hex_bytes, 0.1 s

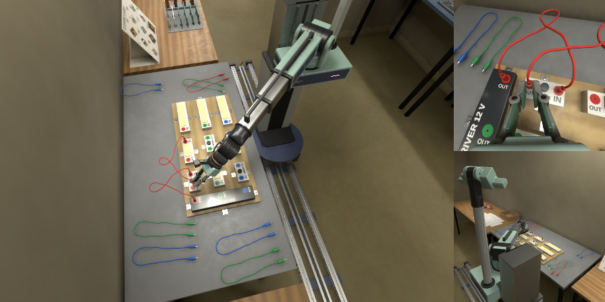R -133 1009 451, -63 70 -33, -46 0 89, 12. Base. Camera 1096, 0 86 52, 100 0 0

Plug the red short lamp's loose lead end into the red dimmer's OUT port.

800800800800800800EF2800800800
